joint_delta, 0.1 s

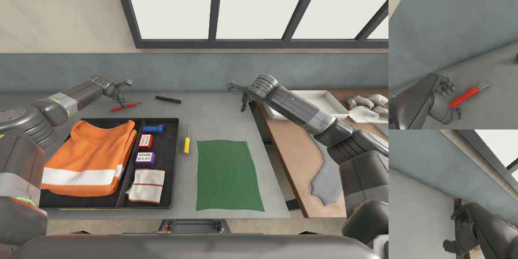R joints 66 44 -63 100 33 -83 67, 583 -246 116, 10 -3 -99, 94 -32 10, 52, tips 15 13 124, 21 80 125, 4 80 125, -13 81 121, -28 83 110. L joints 81 41 -93 50 62 -47 48, 679 421 38, 1 0 -100, -91 -41 -1, 42, tips 15 -19 124, 21 -75 125, 4 -75 125, -13 -76 122, -27 -78 109. Torso joints 278. Base. Head 0 50. Camera 95 1 560, 60 0 -80, 0 -100 0

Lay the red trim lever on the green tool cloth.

R500500500500500500500499t500500500i500500500m500500500r500500500l500500500 L490491502482501511494501t500500500i500500500m500500500r500500500l500500500 B500500500
